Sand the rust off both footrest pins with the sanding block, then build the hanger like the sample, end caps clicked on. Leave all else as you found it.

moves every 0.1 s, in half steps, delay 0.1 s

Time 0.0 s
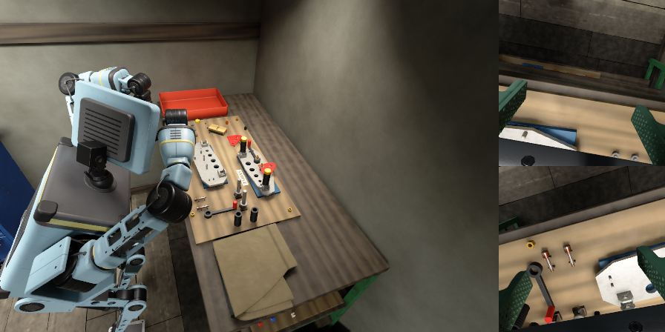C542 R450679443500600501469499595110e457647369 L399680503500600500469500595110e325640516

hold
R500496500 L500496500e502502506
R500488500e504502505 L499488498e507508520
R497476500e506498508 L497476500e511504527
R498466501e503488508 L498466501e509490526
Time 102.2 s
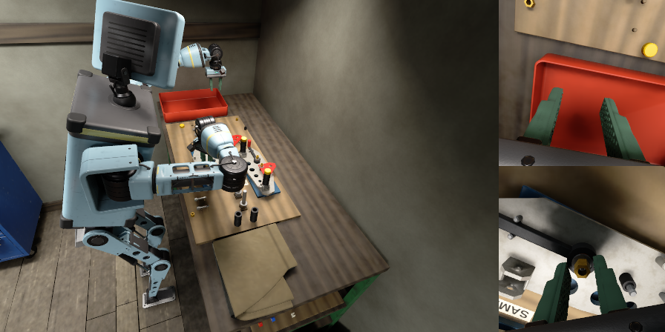C542 R469708479500600500412500547025e499653408 L465681616499600501405499468041e395639585

R500500500500484500500
hold
R500500500
hold
hold
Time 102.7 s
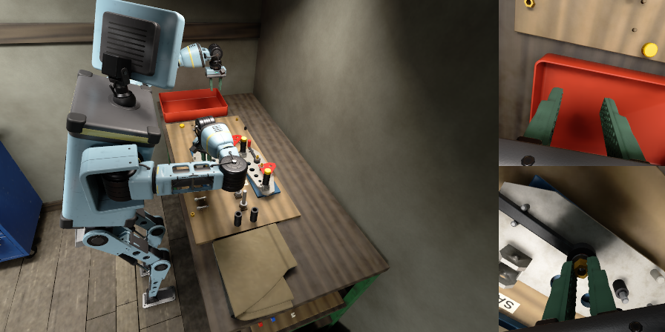C542 R469708479500600500405500530013e499653409 L465681616499600501405499468041e395639585

R500500500500538500500
R500500500500576500500e500498500
R500502500500596500500
R500502500500608500500
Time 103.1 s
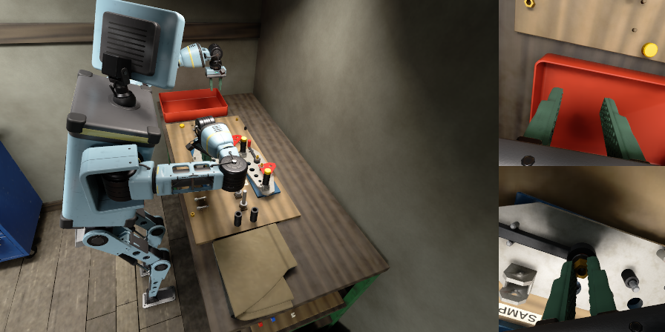C542 R469708479500600500422500563013e499653409 L465680616499600501405499468041e395639585

R500502500500614500500
R500502500500614500500
R500502500500616500500
R500504500500616500500
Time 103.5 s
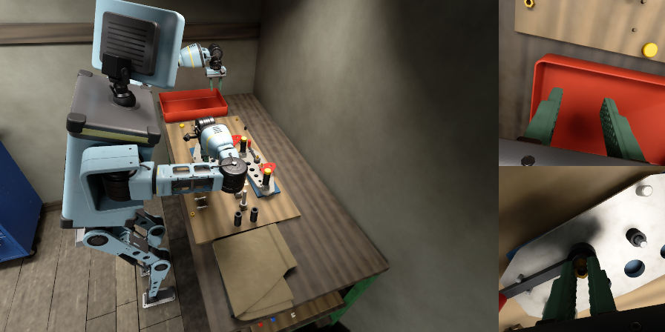C542 R469708479500600500497500600013e499654408 L465681616499600501405499468041e395639585

R500504500500614500500
R500504500498614501500
R500502500498614501500
R500502500500614500500
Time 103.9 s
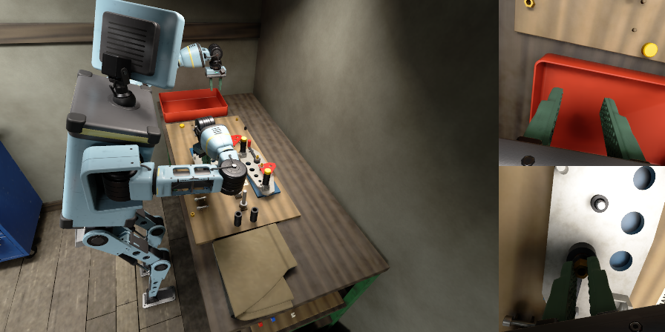C542 R469708479500600500568500574013e499657408 L465681616499600501405499468041e395639585

R500502500500616500500e500506500
R500502500500616500500
R501502502500614500500
R501502502500614500500
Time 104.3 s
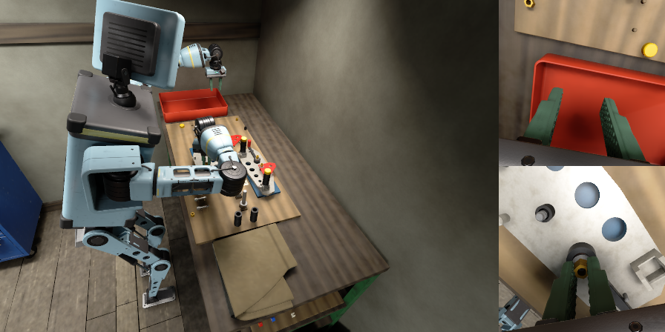C542 R469708479501600500599499484013e499659409 L465681616499600501405499468041e395639585

R501502502501616502500
R501502502501616502500
R501502502500616500500
R501502502500614500500
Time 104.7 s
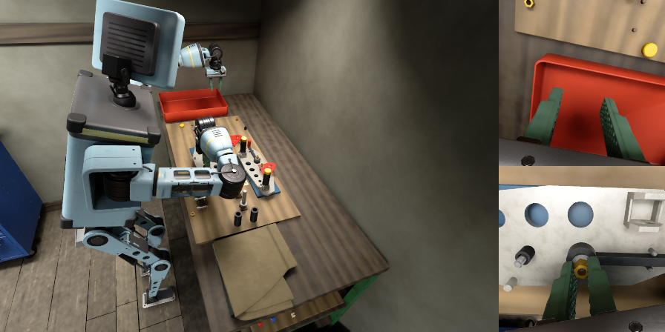C542 R469709479500600500560500420013e498662409 L465680616499600501405500468041e395639585

R501502502500614500500
R501502502500614500500
R501500502501614502500
R501500502501610502500
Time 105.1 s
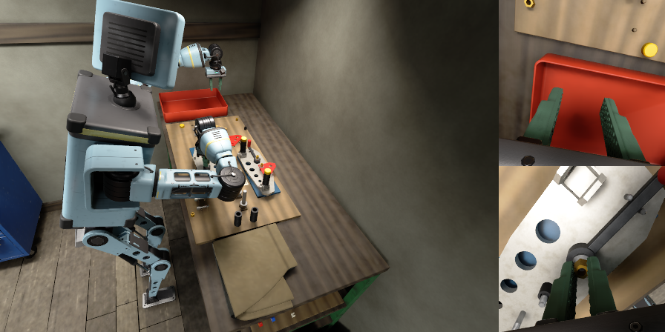C542 R469709479500600499467500406013e497666409 L465680616499600501405499468041e395639585

R501500502500578500500
R501500502500540500512
R501500502500516500500
hold
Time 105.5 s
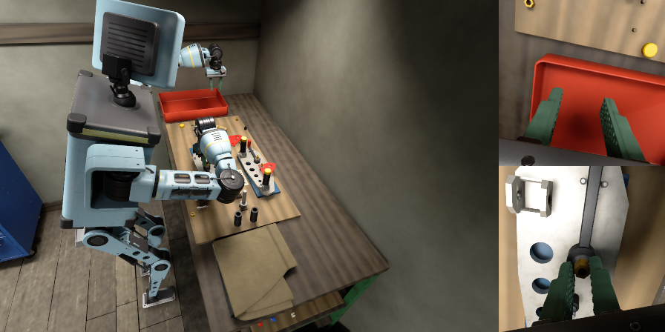C542 R469709479500600500426500433024e496669409 L465680616499600501405499468041e395639585

hold
R500500500500494500500
R500500500500464500500
R500500500500428500500
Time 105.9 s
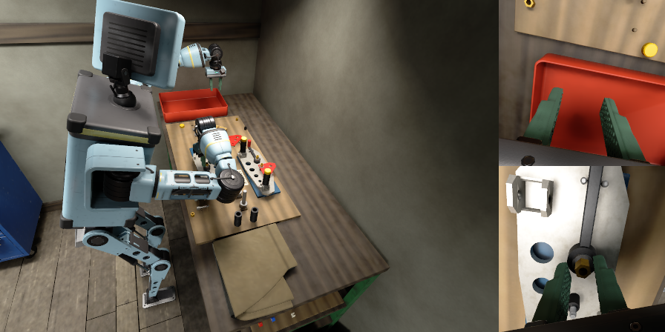C542 R469709479500600499429500429025e496669409 L465680616499600501405499468041e395639585

R500500500500404500500
R500500500500392500500
R500500500500386500500
R502500499500386500500
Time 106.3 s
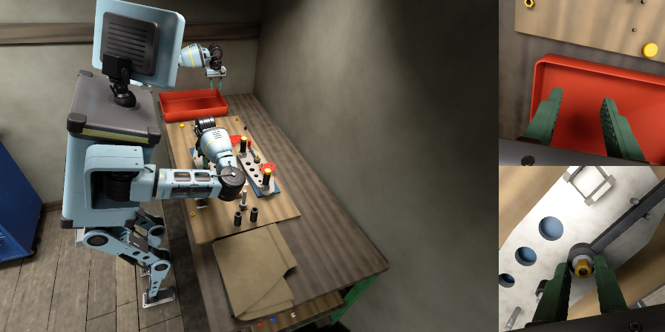C542 R469709480500600499496499400025e497666409 L465681616499600501405499468041e395639585

R499500498500386500500e505476496
R499498498500386500500
R500498500500384500500
R500502500500384500500
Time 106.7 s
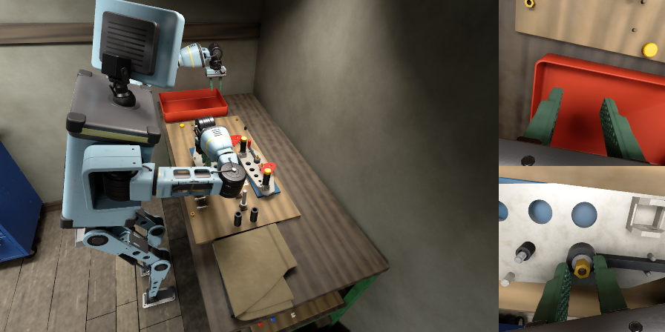C542 R469708479500600499574499433025e498661409 L465680616499600501405499468041e395639585

R500500500501386502500
R500500500500386500500
R500500500502386499500
R498500501500386500500
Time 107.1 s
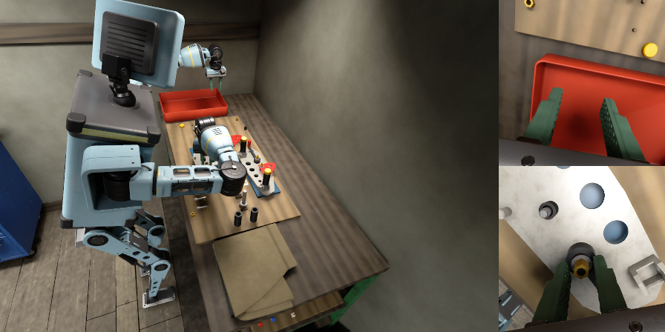C542 R469709479501600500599499515025e498658408 L465681616499600501405499468041e395639585

R500500500500386500500
R500500500500384500500
R500500500500386500500
R500500500500386500500
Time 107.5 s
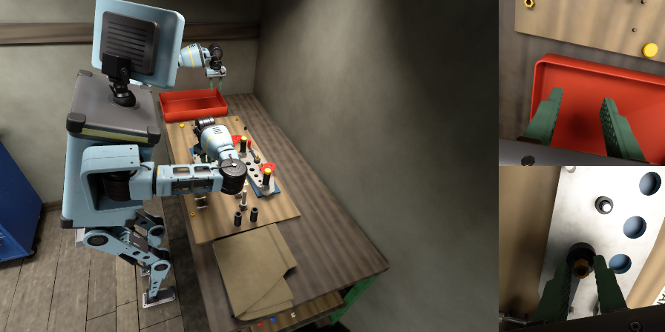C542 R469709479501600500552500585025e499656408 L465681616499600501405499468041e395639585

R500500500500384500500
R500500500500386500500
R500500500500386500500
R500500500500386500500
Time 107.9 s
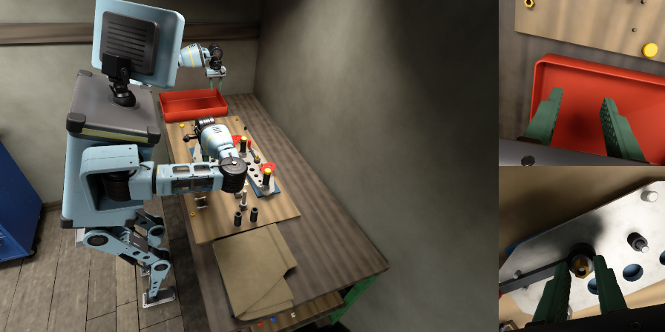C542 R469709479500600500468500595025e499654408 L465681616499600501405499468041e395639585

R500500500500386500500
R500500500500392500500
R500500500500424500500
R500500500500460500475
